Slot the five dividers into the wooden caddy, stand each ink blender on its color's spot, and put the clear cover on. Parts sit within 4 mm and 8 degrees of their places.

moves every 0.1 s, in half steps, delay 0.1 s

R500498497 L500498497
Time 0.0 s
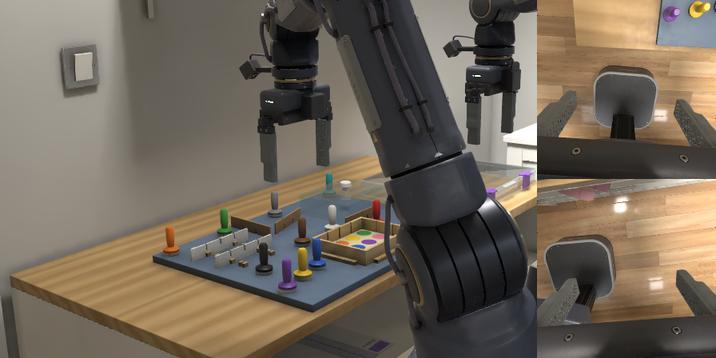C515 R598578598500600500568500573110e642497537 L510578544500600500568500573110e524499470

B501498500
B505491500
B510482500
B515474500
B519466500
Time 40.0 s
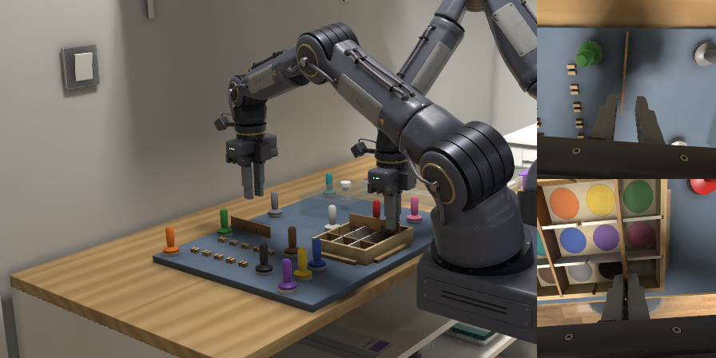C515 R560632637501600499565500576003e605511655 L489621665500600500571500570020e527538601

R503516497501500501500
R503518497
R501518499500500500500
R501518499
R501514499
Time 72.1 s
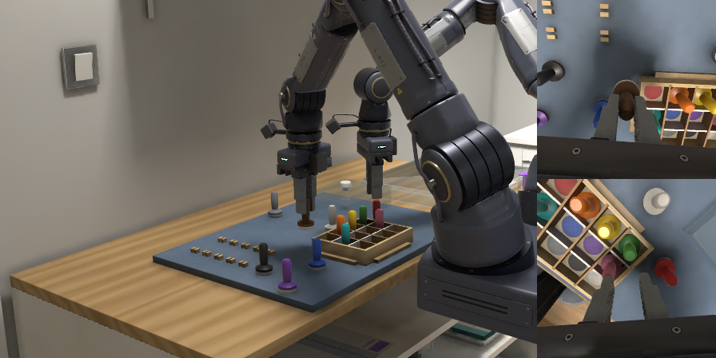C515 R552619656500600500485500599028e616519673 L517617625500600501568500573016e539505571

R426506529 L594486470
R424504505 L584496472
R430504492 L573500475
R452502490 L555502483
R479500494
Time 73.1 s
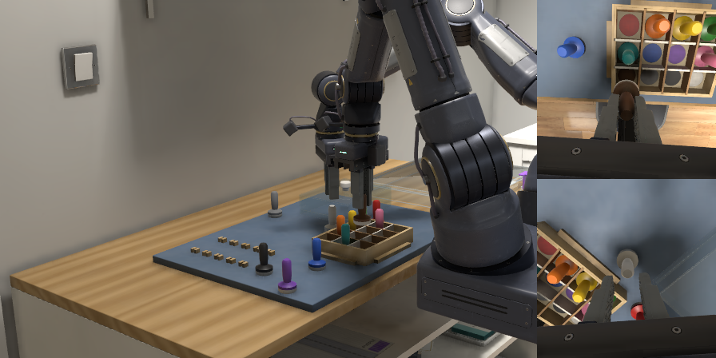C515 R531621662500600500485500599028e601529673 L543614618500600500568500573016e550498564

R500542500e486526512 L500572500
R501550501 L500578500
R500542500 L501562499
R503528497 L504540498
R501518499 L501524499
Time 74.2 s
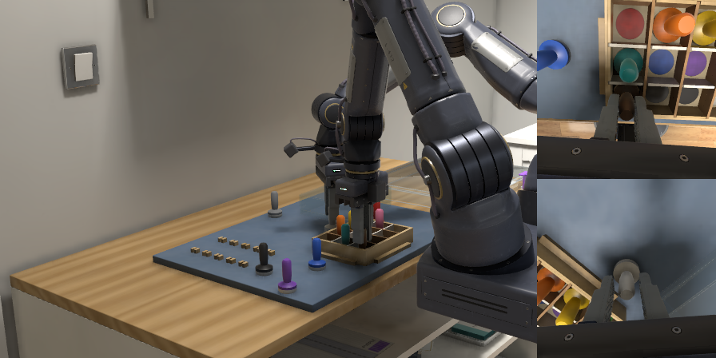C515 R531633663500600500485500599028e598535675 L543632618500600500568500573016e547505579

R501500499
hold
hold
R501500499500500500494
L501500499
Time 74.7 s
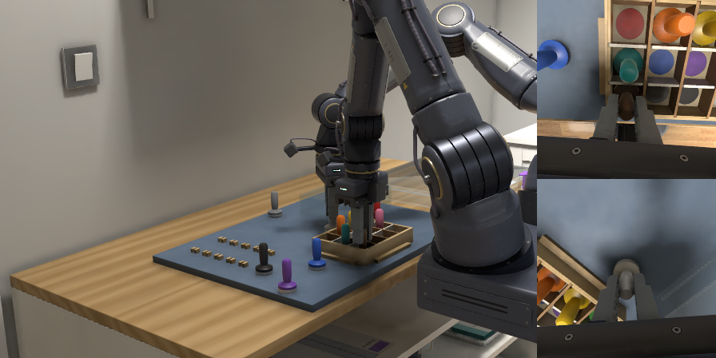C515 R531633663500600500485500599016e598535675 L543632618500600500568500573024e547505579

R501494499 L501490499
R503462497 L499454499
R505428494 L493420496500502500500
R522410482 L468432484500510500500
R544416468 L441470472500520500500
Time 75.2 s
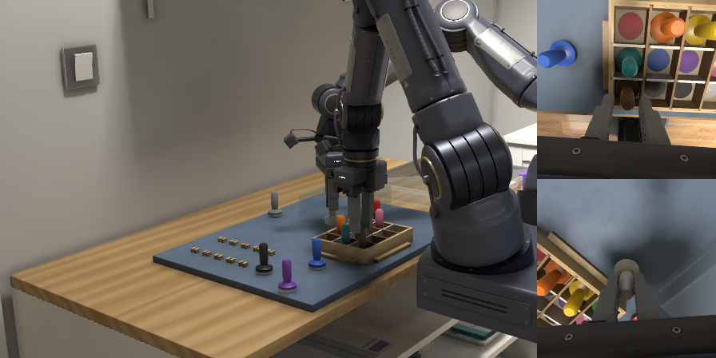C515 R531626662500600500485500599016e600531674 L542623618500600500569500573028e548501572

R568440454e559446490 L423496468500526500500
R583468444e562454490 L423504468500528500500
R593490439e558456486 L430506469499528501500
R593502437e552460483 L444506475499526501500
R582506445e541468483 L470502485501516501500
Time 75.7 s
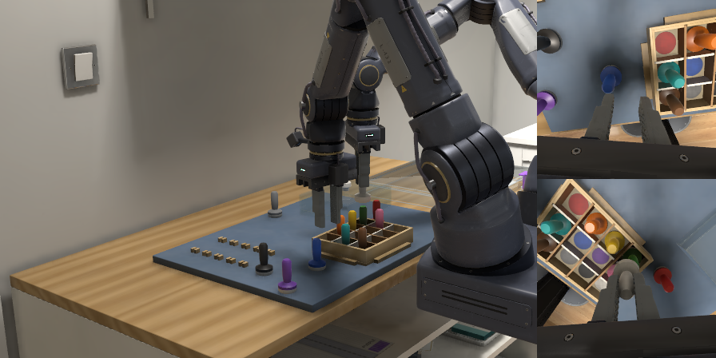C515 R549613650500600500485500599016e615517670 L524621610500600500583500556028e540502562

R567506456e531478488
R540502475
hold
R501500499 L500500500
hold
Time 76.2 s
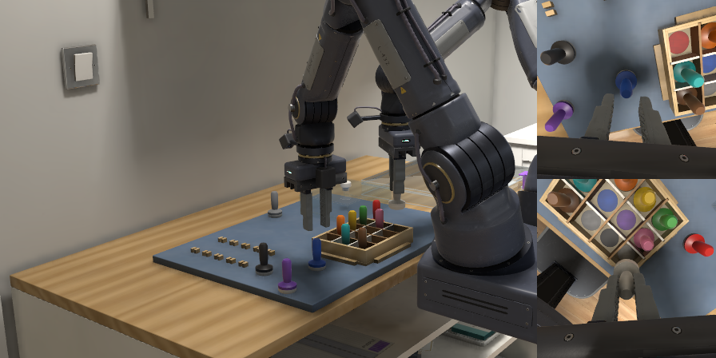C515 R563614641500600500485500599016e622512667 L520621608500600501587500550028e538503560

hold
hold
R501536499 L501522499
R500570497 L501544499
R500578497 L501550499
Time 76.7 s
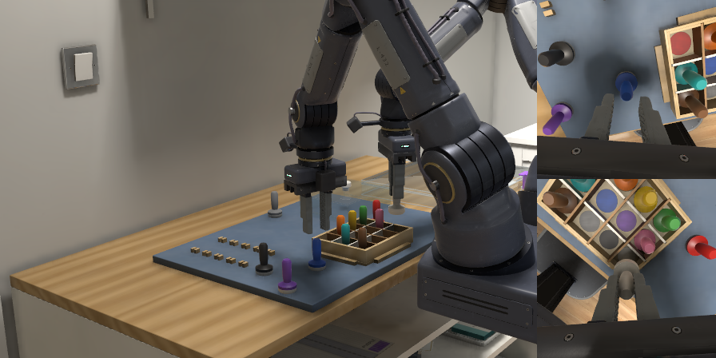C515 R563619641500600500485500599016e621513668 L520624608500600501587500550028e537503562

R500560500 L501540499
R501542499 L503530500
R501524499 L503520500
R501510499 L501508499
hold
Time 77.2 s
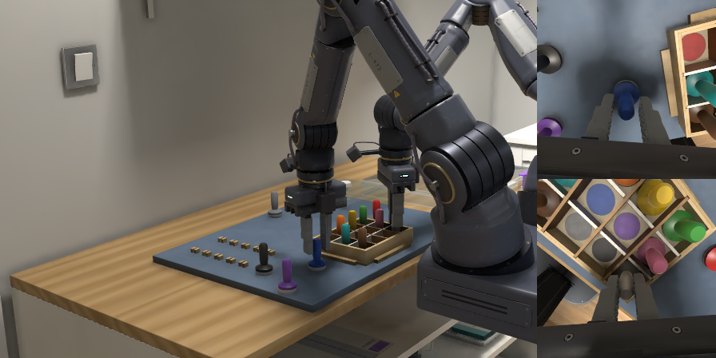C515 R562632641500600500485500599016e611519670 L520633608500600500587500550028e534507569

hold
R503500500500500500512 L501500499500500500484
hold
hold
hold
hold
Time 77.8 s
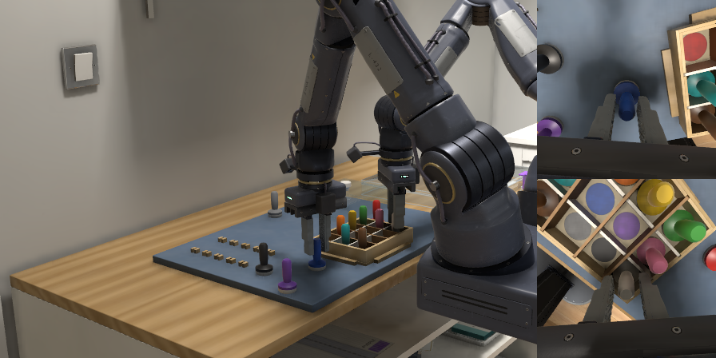C515 R562632641500600500485500599028e611519670 L520633608500600500587500550017e533508569

hold
R501492499 L503492500
R500456500 L504462504500500500494
R499422510 L510430510500502500500
R493432543500490500500 L525422523500510500500
R485470577500478500500e535512530 L538432536500516500500
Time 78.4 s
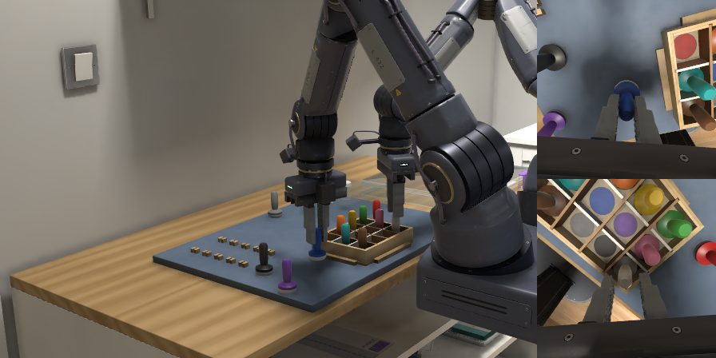C515 R562623642500600500485500599028e617515669 L520626609500600501587500550016e536504565

R479498598500472500500e521530542 L548450551499520499500
R479506598500472500500 L554468556499520499500
R481506587500474500500 L560480562500520500500
R486506570501476501500 L558490561501520501500
R493504540501484501500 L554496554500520500500
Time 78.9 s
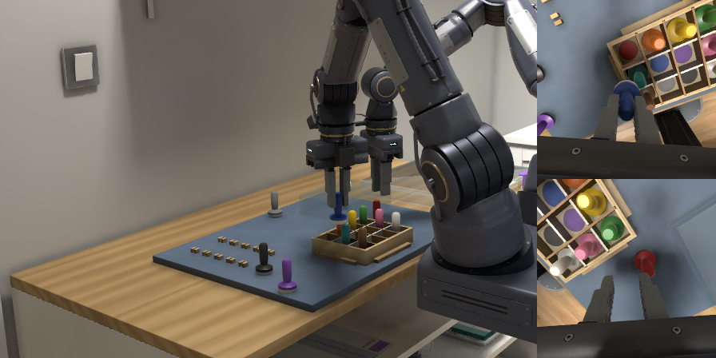C515 R557621665500600499463501593028e623521677 L533614623500600500594500534016e542502566

L544500544500520500500
L525500523
hold
hold
hold
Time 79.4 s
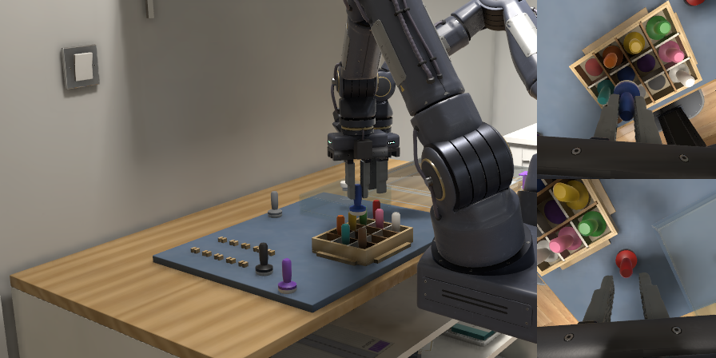C515 R556621670500600500457500590028e623523679 L542614632500600500598500522016e544503573

hold
R500522497 L499538499
R500544497 L499574499
R499550499 L500582497
R500538500 L501560499
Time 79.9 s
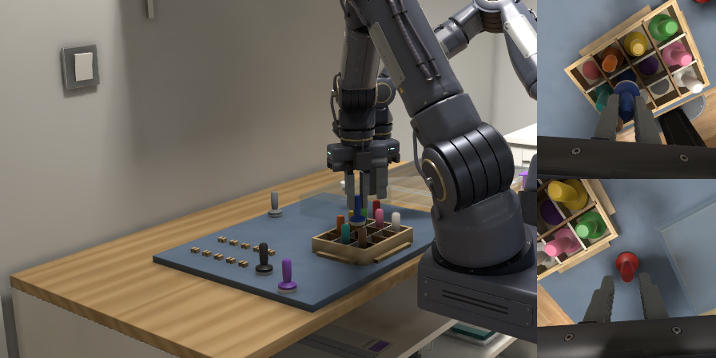C515 R556626670500600500457500590028e621525680 L541622632500600500597500522016e543506578

R503528497 L503540497
R503518497 L501524499
R501508499 L501510499
hold
hold
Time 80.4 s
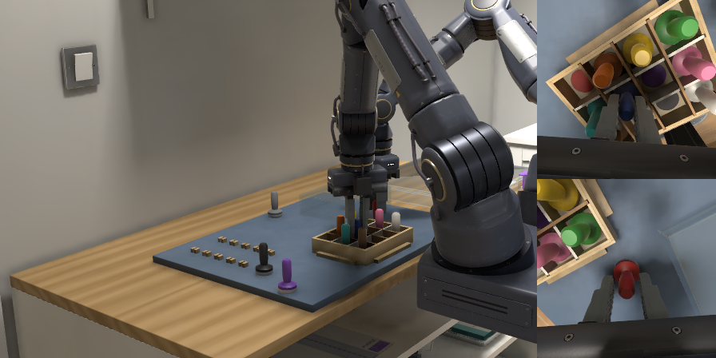C515 R556633670500600500457500590028e618528681 L542632632500600500597500522016e542511585

R500498497500500500484 L501500499500502500512
hold
hold
hold
hold
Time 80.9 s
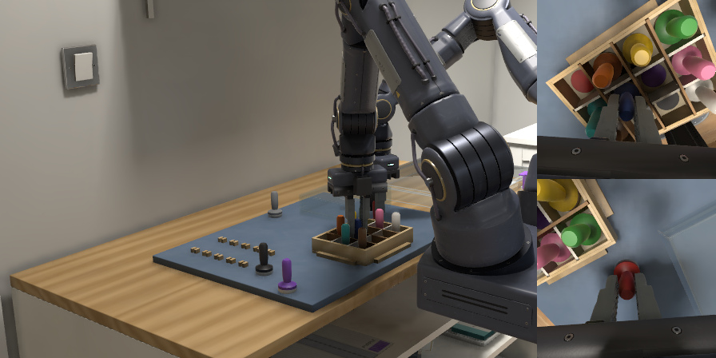C515 R556633670500600500457500590016e618528681 L542632632500600500598500521016e542511585

hold
hold
R501500499500500500494
hold
hold
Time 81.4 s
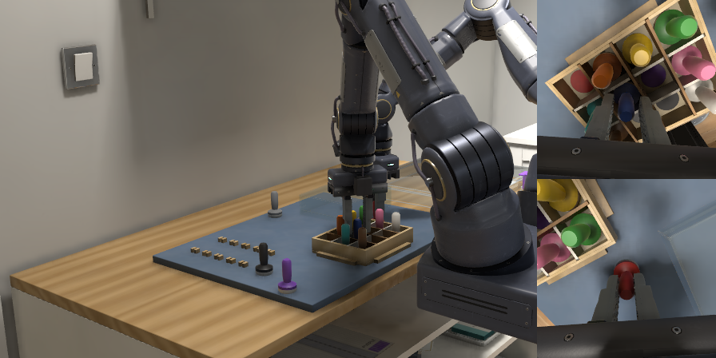C515 R556633670500600500457500590016e618528681 L542632632500600500598500521028e542511585

R501492499 L500492497
R501462499 L499454499
R497428494e524474487 L494420495
R484410476e515470481 L467430477500506500500
R471418458 L434468457500512500500
R453442436 L409492445500516500500
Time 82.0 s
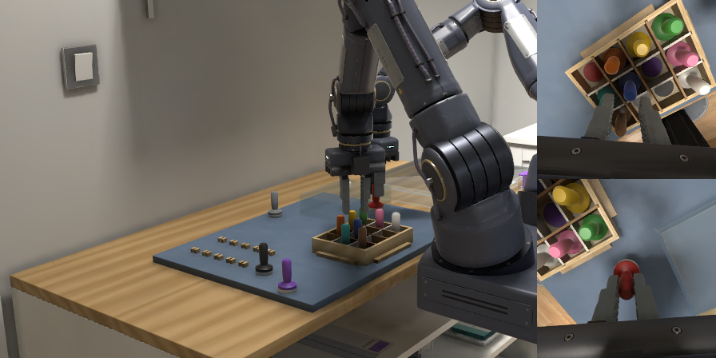C515 R555621668500600500457500590016e622523679 L539620631500600500598500520028e542506576

R443468421 L403502439500516500500
R438488414 L403504439500516500500
R438498414 L405504440500516500500
R435504411e423522468 L404504442500516500500
R437504413e423526465 L406504442499516501500
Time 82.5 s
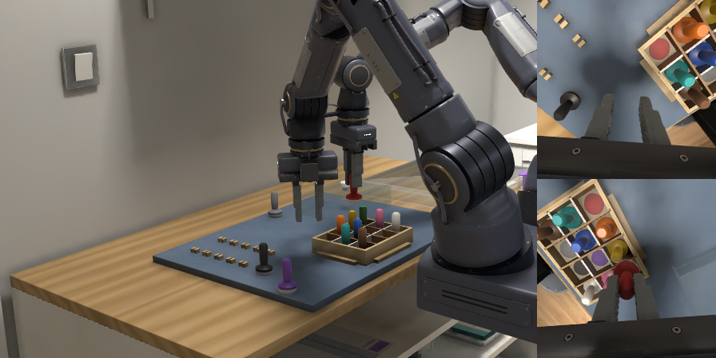C515 R540613649500600500457500590016e608522671 L514620616500600500600500505028e532506562

R446504424 L416502449500516503500
R457502438 L432502458501516501500
R478502465 L463500476500510500500
R493500487
hold
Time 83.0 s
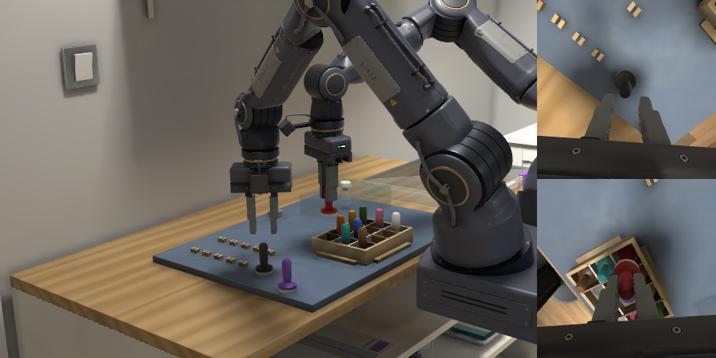C515 R527614631500600500457500590016e593526662 L494621604501600501600500492028e525509555

hold
L501500499
hold
R503518500 L503512500
R501554501 L503532503
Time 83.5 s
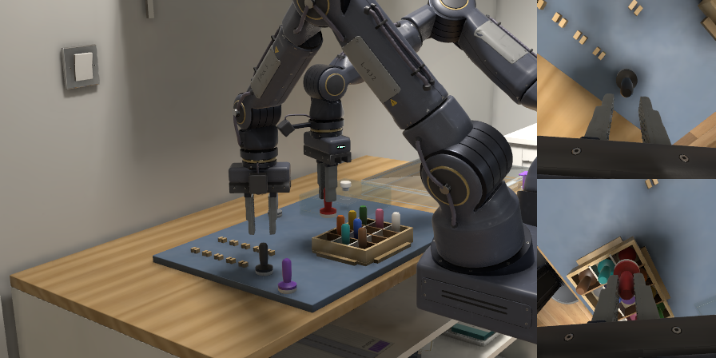C515 R527614631500600500457500590016e593526662 L494621604500600500600500492028e525509555

R503576503 L503546503
R503570500 L501544501
R504550498 L501534501
R503530500 L503524500
R503516500e495514506 L503512500
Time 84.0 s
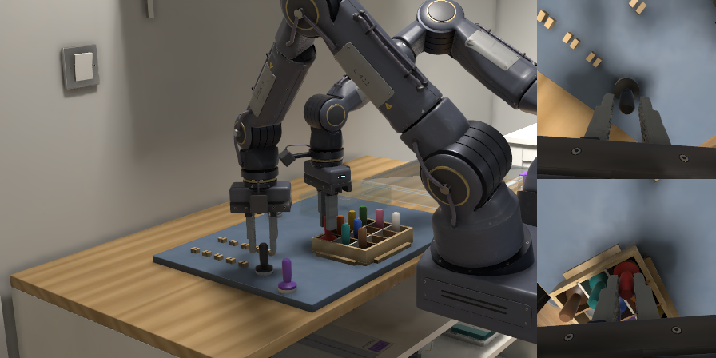C515 R527630631500600500457500590016e588533663 L494631604500600500600500492028e521514560

Re497510506
hold
hold
R503500500500500500512 L501498499500500500484
hold
hold
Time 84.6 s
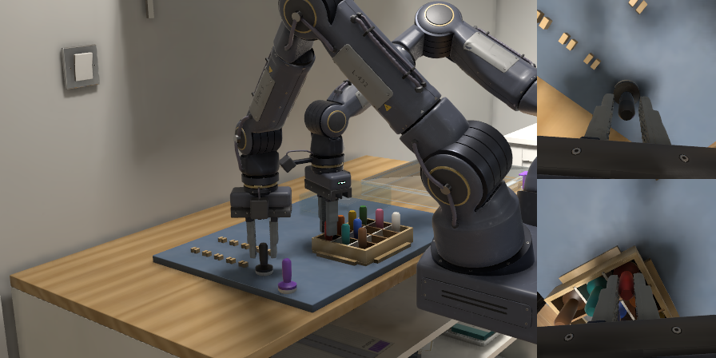C515 R527632631500600500457500590016e587534664 L494633604500600500600500492028e520514560

L501498501
hold
hold
R500474500 L506480500500500500494
R500432503 L511444503
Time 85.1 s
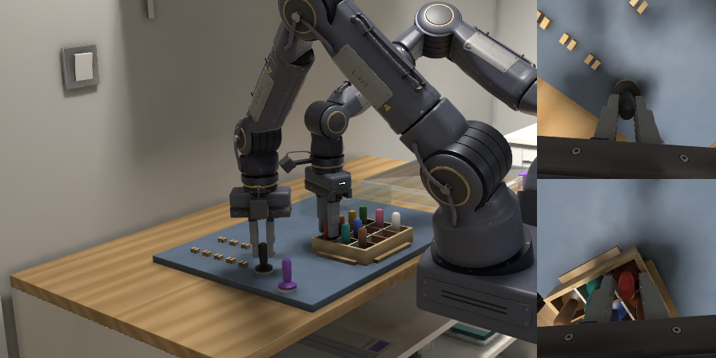C515 R527632631500600500457500590028e587534664 L494633604500600500600500492016e520515560

R491418524502506504500 L526420511
R476446560500516508500 L546420521
R463478592497524511500 L565436531
R458496603496526513500e515522536 L577454535
R456502605498526514500e509528534 L587470539
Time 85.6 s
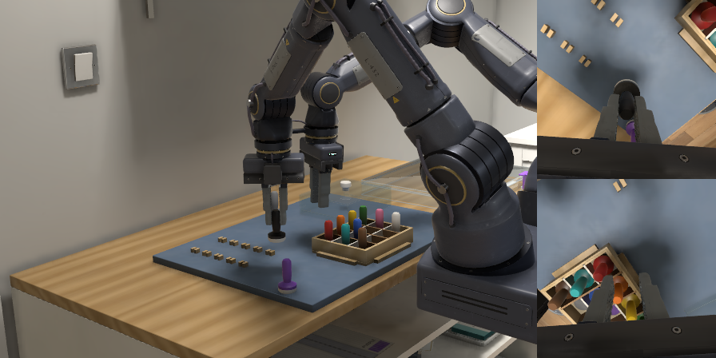C515 R522619642495600499466499594028e593530666 L503617608500600500600500492016e529506555

R456504605499526516500e505530530 L592484540
R455502606500528514500e501532525 L593494541
R456502607499528513500 L593500541500500500500
R455502606498528514500 L592502543
R456502602499526516500 L590502541
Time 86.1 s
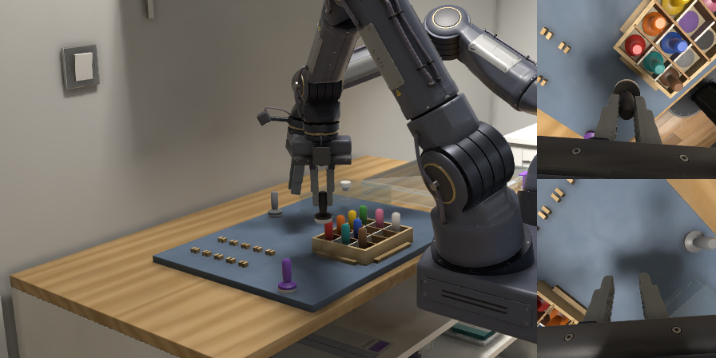C515 R509620671483599500491498600028e594538674 L526613619500600500600500492016e537503561

R459502599499526516500 L593502541
R464500584499526516500 L590502541
R475500559500522511500 L583502537
R488498527 L576502533
L553500523
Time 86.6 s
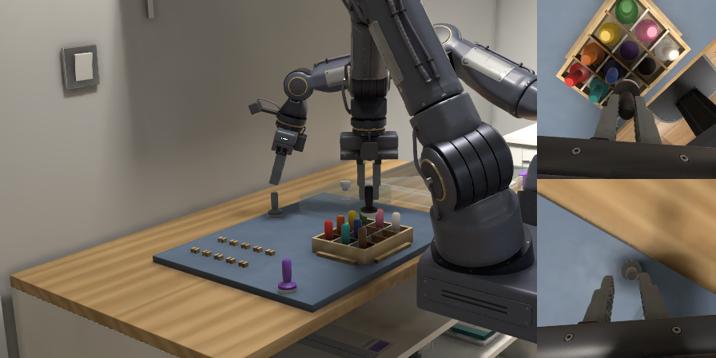C515 R499620694472596504514500599028e591547677 L549614630500600500600500492016e544503572

R501498496 L524498509
hold
L500500497
hold
R500512497 L501520499
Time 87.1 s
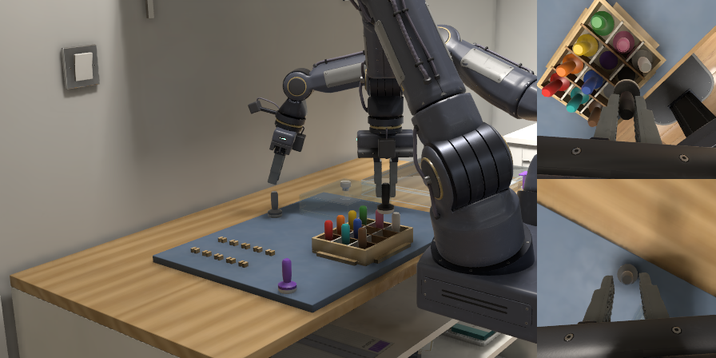C515 R499620695471596505515500599028e591547676 L556614633500600500600500492016e547503575

R500536497 L501556499
R499552499 L500578497
R500548500 L500572497
R501534499 L501550499
R503522497 L501532499
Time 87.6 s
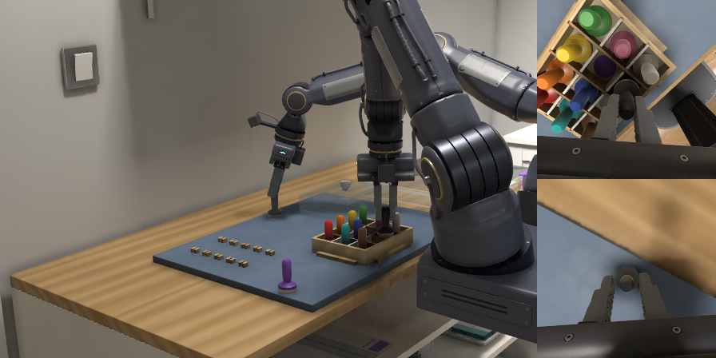C515 R498629695471596505515500599028e590551677 L556627633500600500600500492016e546508584

R501512499 L501516499
R501506499
L500502497
hold
R500498497499500501484 L500502497500500500512
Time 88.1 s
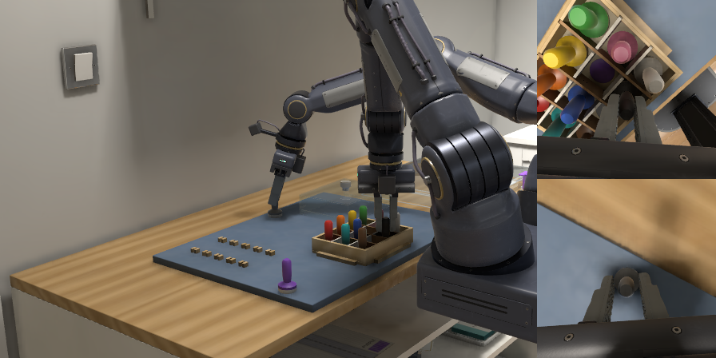C515 R499633695471596505515500599028e589553677 L556632633500600500600500492016e546510587

hold
R501498499500500500500
hold
hold
hold
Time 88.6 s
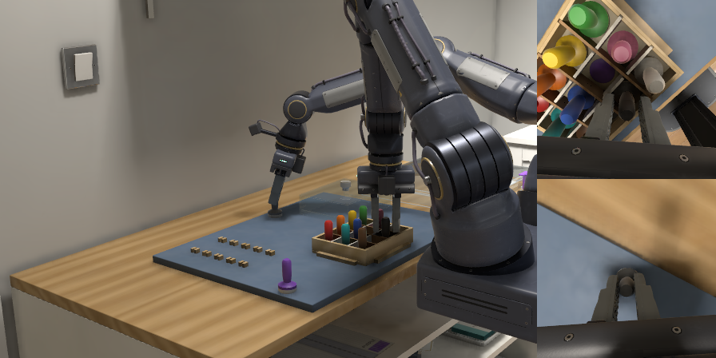C515 R499633695471596504515500599016e589553677 L556632633500600500600500492028e546510588

L501498499
R501498499500500500494
R504478496 L501474499
R507444490e511474500 L500432497
R516418474e525450499 L485420481
R531416455e537432496 L458446455
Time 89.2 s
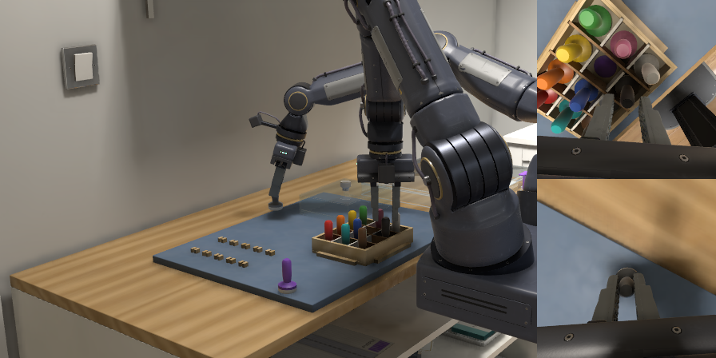C515 R499626694471596504515500599016e591550677 L556623633500600500600500492028e546508583

R545432438e545426493 L437480435
R554452425e548430490 L429496427
R561470415 L427500426
R564486412 L427502426
R563496413 L430504428
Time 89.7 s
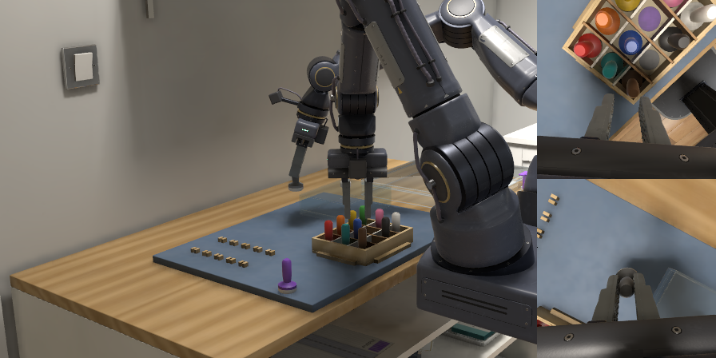C515 R513612675470595505515500599016e603531675 L538619616500600500600500492028e540503564

R563500413 L429504427
R565502410 L429502424
R565502410e525460474 L429502427
R564502412e520464473 L430502428
R563502413e517464467 L430502428
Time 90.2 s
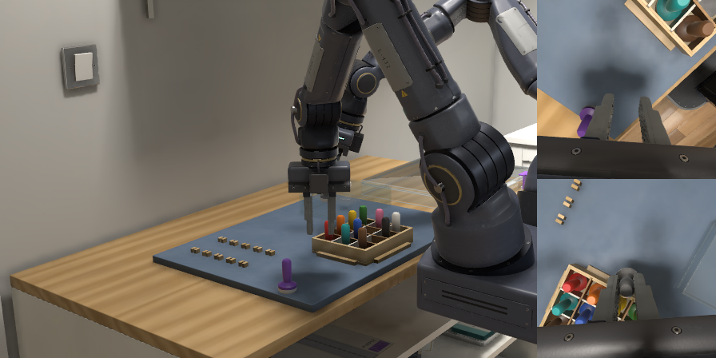C515 R529613652471595505515500599016e611517668 L519620596500600500600500492028e536502550

R563502413e515466464 L434502433
R565502413e512468461 L443502441
R559502421e509472464 L462500459
R553502429e505478466 L482500481
R538502451e504486476
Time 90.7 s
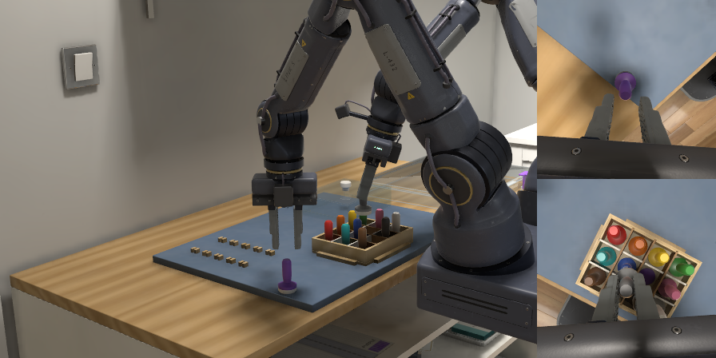C515 R545613630471595504515500599016e615508658 L505621582500600500600500492028e534502541

R519500477e501494490
L503498500
hold
hold
R501536499 L503520500
